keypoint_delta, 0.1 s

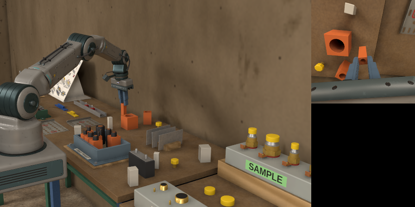R -150 520 1978, 8 99 8, -71 0 71, 19. Base. Camera 629, 0 26 97, 100 -1 0

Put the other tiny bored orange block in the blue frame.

R491470455488500511515500486 B500500500
